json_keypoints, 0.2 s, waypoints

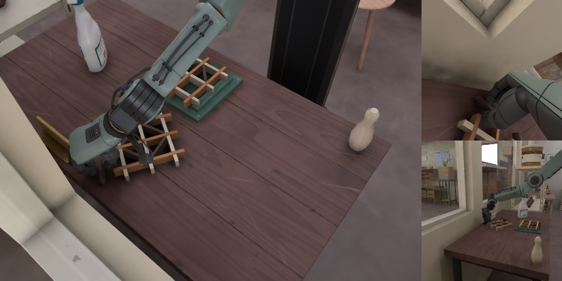R 754 -199 27, -12 -21 -97, 73 -68 6, 17, tips 20 38 148, 31 75 150, 8 75 149, -14 49 79. Base. Camera 1016 297 777, -50 -33 -80, -53 85 -2
{"arm": {"points": [768.4, -174.7, 143.4, 740.5, -186.6, 25.8, 767.7, -212.2, 27.8], "thumb": [19.6, 38.1, 148.2], "index": [31.0, 74.8, 150.1], "middle": [7.7, 74.6, 149.3], "ring": [-13.7, 48.5, 79.3]}, "base": [0.0, 0.0, 0.000]}

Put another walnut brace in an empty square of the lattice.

{"arm": {"points": [767.4, -174.7, 143.6, 742.4, -188.8, 26.0, 765.8, -210.3, 27.9], "thumb": [19.6, 42.1, 149.2], "index": [31.0, 69.8, 150.1], "middle": [8.7, 70.6, 150.3], "ring": [-13.7, 48.4, 79.0]}, "base": [0.8, 0.0, 0.000]}
